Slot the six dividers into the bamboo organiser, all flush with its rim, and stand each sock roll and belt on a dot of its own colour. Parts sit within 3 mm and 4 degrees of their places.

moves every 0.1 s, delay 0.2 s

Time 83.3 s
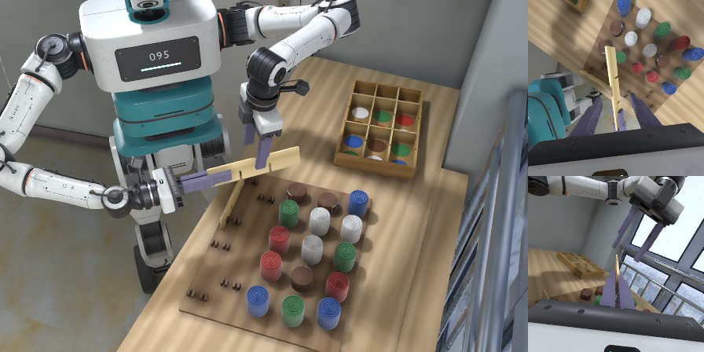C547 R480723463594500533532480407004e345708458 L495711466491599509536511407065e545652521

R500500500506500502500 L500499501497501497500
hold
L500500500
hold
L500501500500500501460
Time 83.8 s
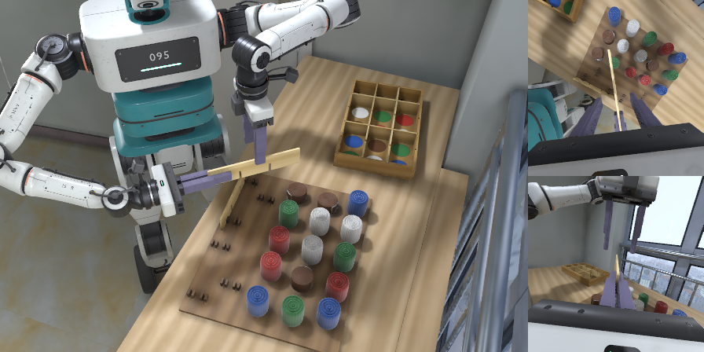C547 R480723463594500533533500406004e345707457 L495710468501600500533500406065e544648523

L499508501500500500460
L499516501500500500460
L499521501
L500522500
L500522500500500500472
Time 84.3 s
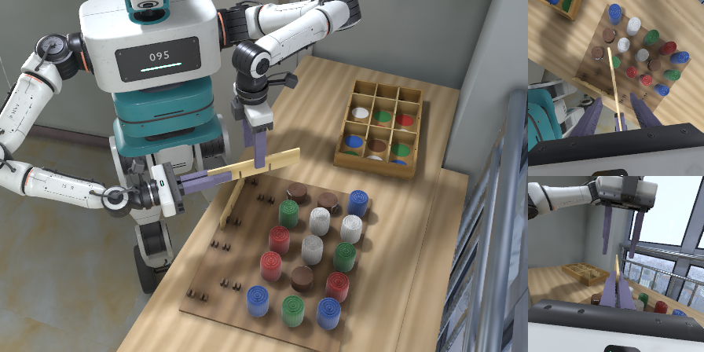C547 R480723463594500533533500406004e345707457 L495715468501600500533500406061e545649523

L500519500
L500511501
hold
hold
hold
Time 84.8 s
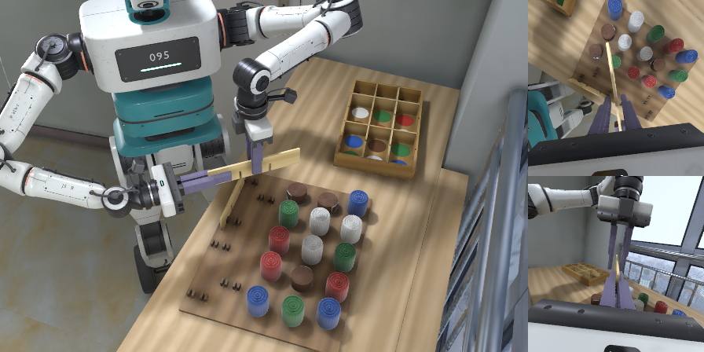C547 R480723463594500533533500406004e345707457 L495724468501600500533500406022e546653522

hold
hold
L500500500500500500478
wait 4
L500500500
hold
hold
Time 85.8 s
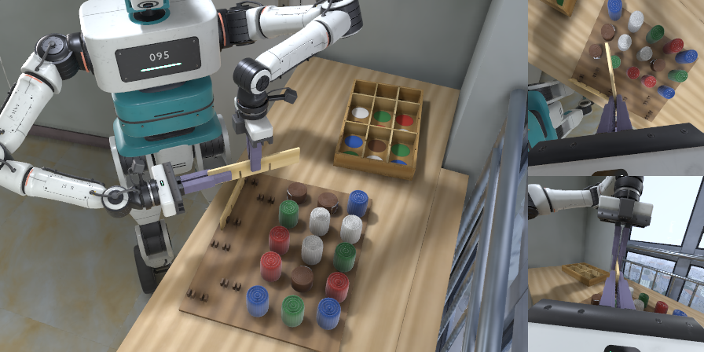C547 R480723463594500533533500406004e345707457 L495724468501600500533500406004e546653522

hold
hold
R500500500500500500540
hold
hold
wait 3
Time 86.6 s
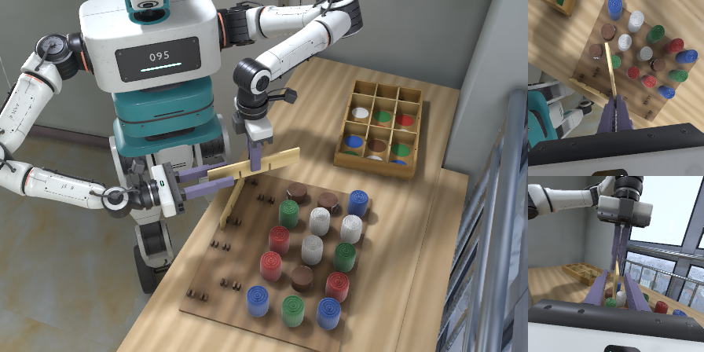C547 R480723463594500533533500406045e345707457 L495724468500600500533500406004e546653522

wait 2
R493500498
R485500495
R477500491
R471500489 L501500501500501500500
R466500488 L510502505500502500500
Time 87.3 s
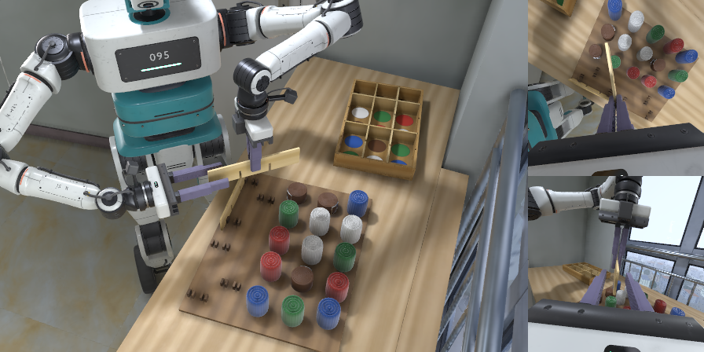C547 R476723461594500533533500406044e342706458 L495724468500600500533500406004e546654522

R464500488e475491511 L520505511500503500500
R463500491e474490513 L532509519500505500500
R462500495e474491515 L541511525500507500500
R462500497e476492516 L545512528500508500500
R465500497e479492515 L545513529501508499500
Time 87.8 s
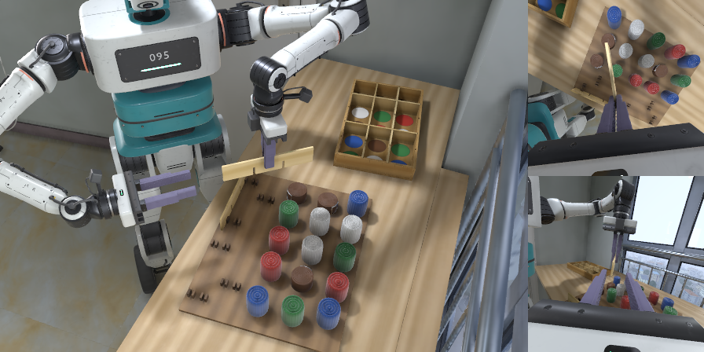C547 R456723455595500533533500405044e329702464 L505727474500600500527500404004e552657530

R468500497e482493514 L545513530501507499500
R471500497e485493512 L545513530500507500500
R474500498 L544513531500508500500
R477500498 L543513532501508499500
R482501498 L543513533501508499500
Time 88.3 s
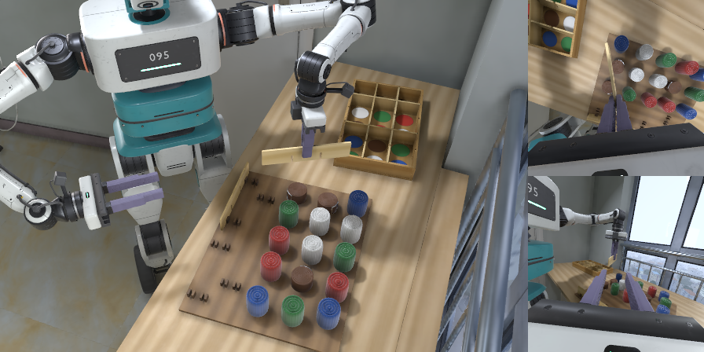C547 R438723454594500533533500406044e317698472 L530734490499600499513499401004e563668556

R487500498 L543513533501508499500
R494500499 L543513533500508499500
L542513534500508499500
L541513535501508499500
R500500500 L540513536501508499500e487520530
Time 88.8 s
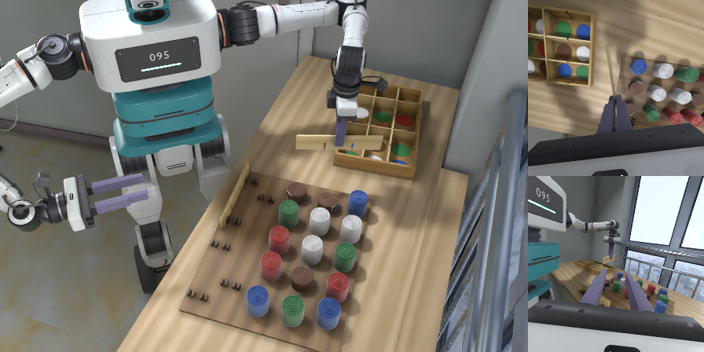C547 R431723453594500533533500406044e313696476 L554741509500600499497499400004e562682581

L540512536500508500500e486521528
L539513536500508500500e486516525
L538515537500508499500e486513522
L537518536500507499500e487511519
L532525533500507499500e489508515
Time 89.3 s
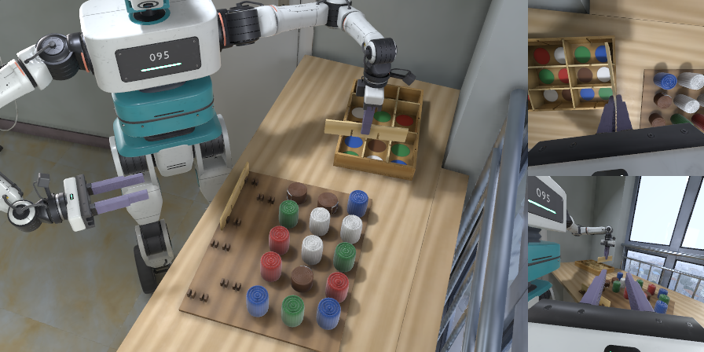C547 R431723453594500533533500406044e313696476 L576749529499600500482500402004e555693598

L526531528501506499500e491505512
L517531517e495503506
L508526507500501499500e498502502
L502514502
L500504500
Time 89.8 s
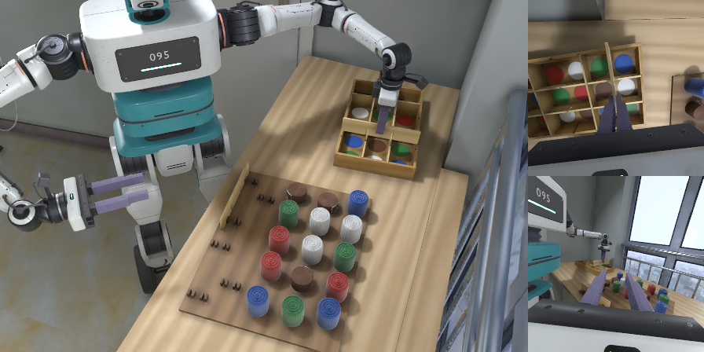C547 R431723453594500533533500406044e313696476 L590763543500600500473500404004e549697606

hold
hold
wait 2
L500504500
L499507500
L500507500
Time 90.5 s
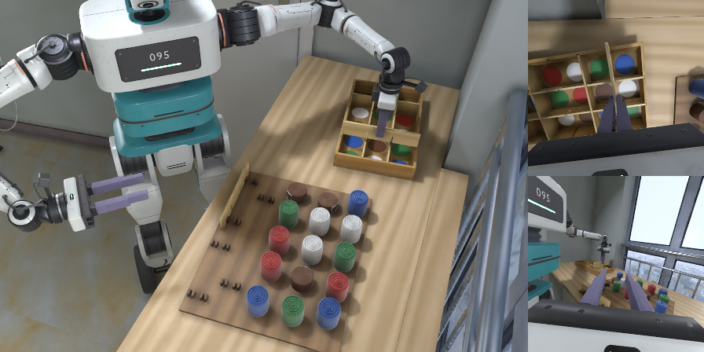C547 R431723453594500533533500406044e313696476 L590766543500600500472500404004e549697606

L500506499
L500506499
L500506500
L500506500
L500505500
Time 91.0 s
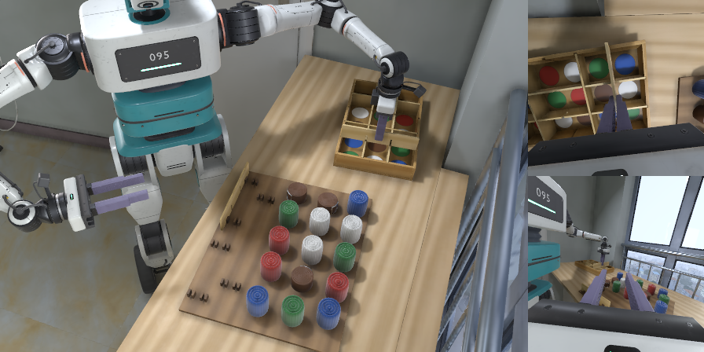C547 R431723453594500533533500406044e313696476 L590769543500600500473500404004e549697606

L500503500
hold
hold
L500509500
L500518500
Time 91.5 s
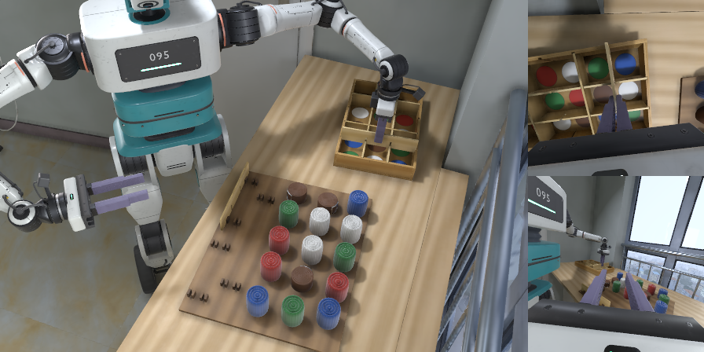C547 R431723453594500533533500406044e313696476 L590772543501600500473500404004e549697606

L500519500e501502498
L500517500e501502498
L500513500e501502498
L500509500
hold
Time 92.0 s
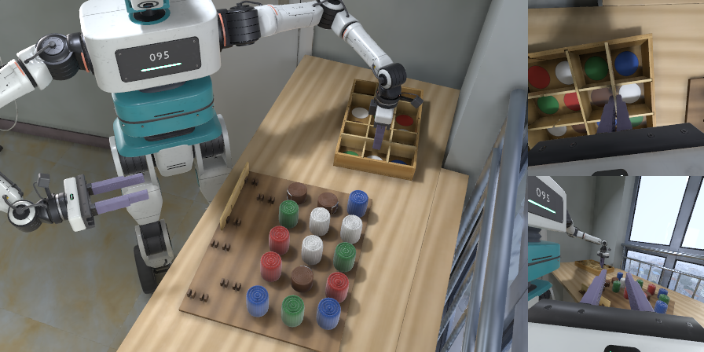C547 R431723453594500533533500406044e313696476 L590779543500600500472500404004e550697605

L500503500
hold
hold
L500503500500500500518
hold
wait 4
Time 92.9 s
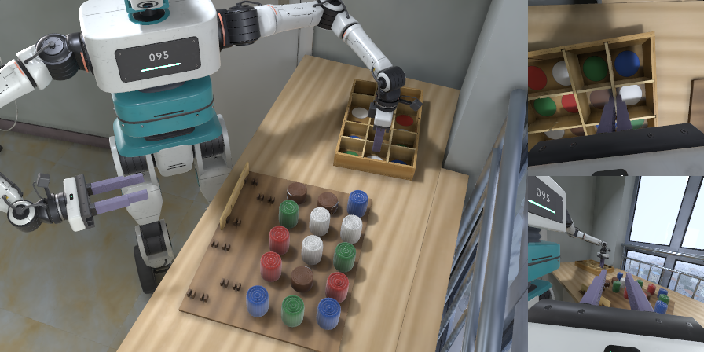C547 R431723453594500533533500406044e313696476 L590781543500600500472500404012e550697604

hold
hold
hold
L500489500
L499476500500501500500
L496464498500502500500e497501504
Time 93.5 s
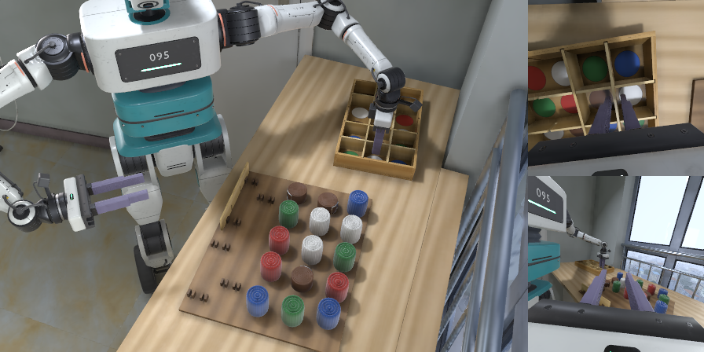C547 R431723453594500533533500406044e313696476 L590782543500600500473500404022e550697604

L492457494500504500500e498502502
L482459486500509500500
L470467478501514501500
L463478474501517501500
R500500500 L462486473500518500500e508495489
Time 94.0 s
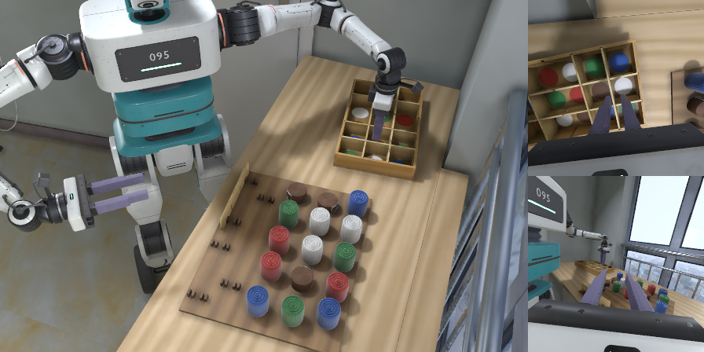C547 R431723453594500533533500406044e313696476 L586763540501600499465500406022e549697606

L460491474500519501500e508497489
L460493475500519501500e510494485
L459495476500518501500e511491483
L458496477500518501500e511491482
L458497478500519501500
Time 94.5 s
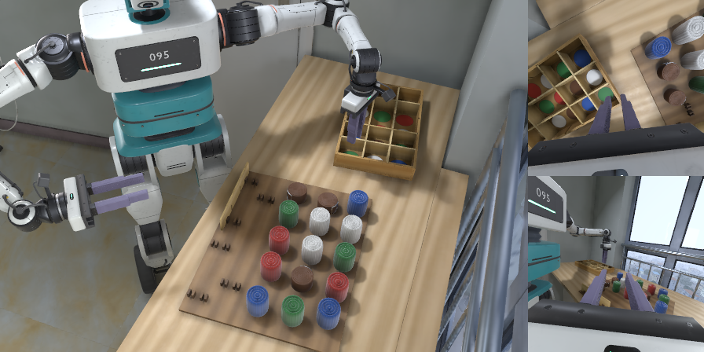C547 R431723453594500533533500406044e313696476 L565755526501600500435501424022e554693600

L457498478500519501500
L456499480500518501500
L456499480499518501500
L455501481499518501500
L455502482500518501500
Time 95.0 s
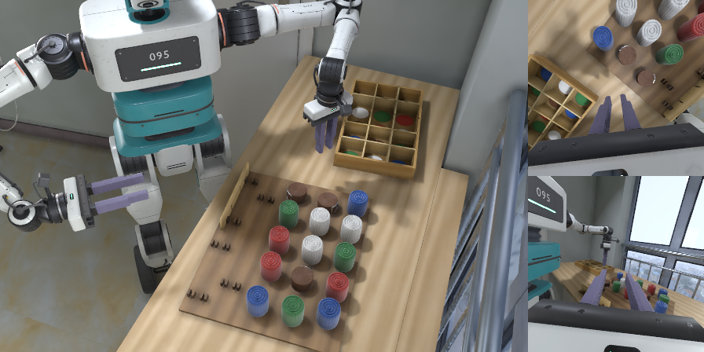C547 R431723453594500533533500406044e313696476 L541753514501600500413501451022e560686586

L454503482500519501500
L453503483499519501500
L452504484499518501500e496480445
L452506485500518501500e491481441
L452507486500518501500e485485440
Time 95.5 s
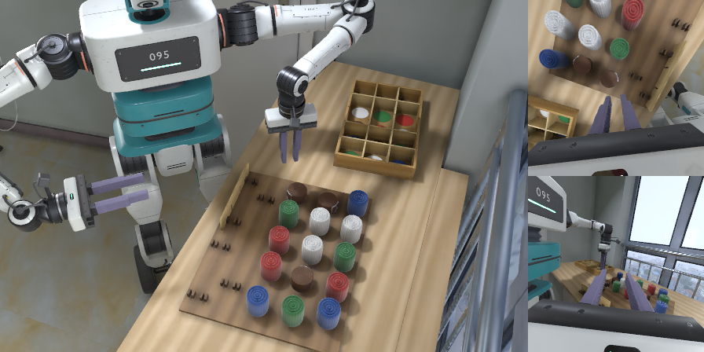C547 R431723453594500533533500406044e313696476 L516755504501600500401501485022e564675560

L451509486499518501500
L452514487499518501500
L455517488500517501500
L467519491500512501500
L481519494499506501500
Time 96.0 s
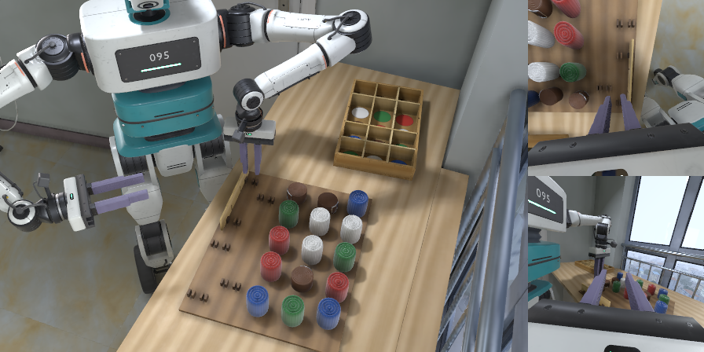C547 R431723453594500533533500406044e313696476 L489760498501600500402501519022e554668526

L492512497499503501500
L498503499499501501500
hold
hold
hold
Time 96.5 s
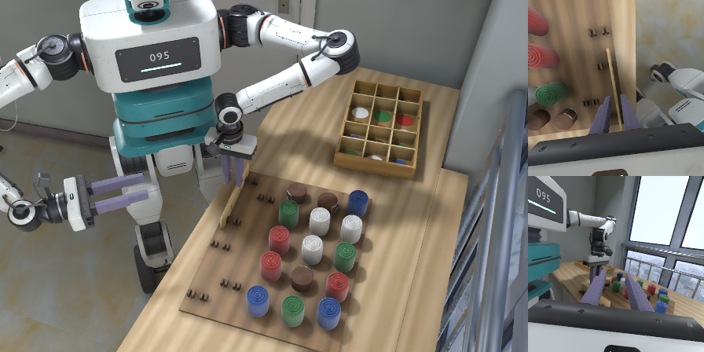C547 R431723453594500533533500406044e313696476 L479767495500600500405500532022e547672514

hold
L501508499
L501517499
L501523499e497511494
L501524499
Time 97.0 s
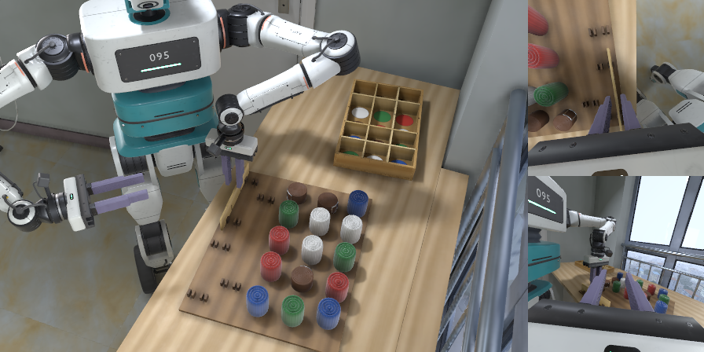C547 R431723453594500533533500406044e313696476 L479769495500600500405500531022e547673514

L500522500
L500518500
L500510500
L500503500
hold
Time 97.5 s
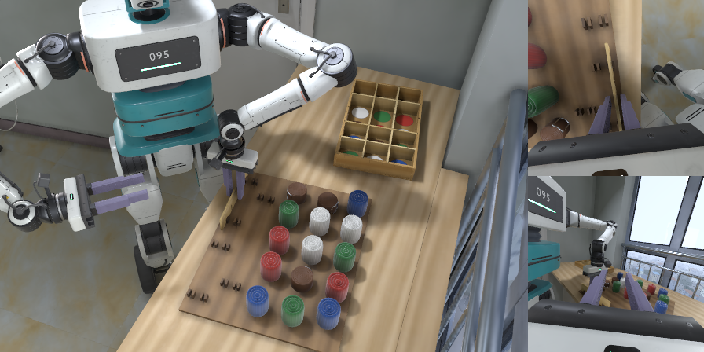C547 R431723453594500533533500406044e313696476 L480781495500600500405500531022e545680511

hold
L500500500500500500478
hold
hold
hold
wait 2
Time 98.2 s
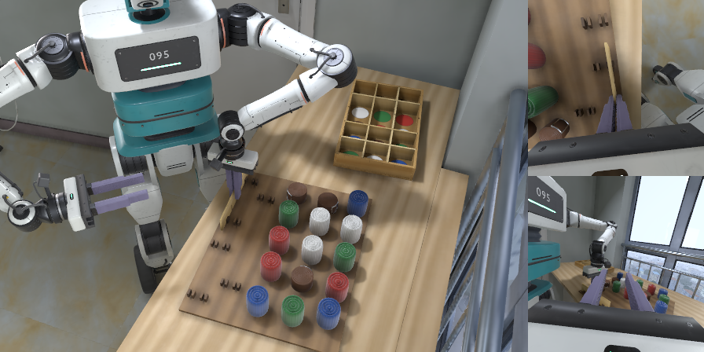C547 R431723453594500533533500406044e313696476 L480781495500600500405500531004e545681511

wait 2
L500489500
L500476500
L500462500e504475508
L503454501501499500500e506470513
L517457504501495500500
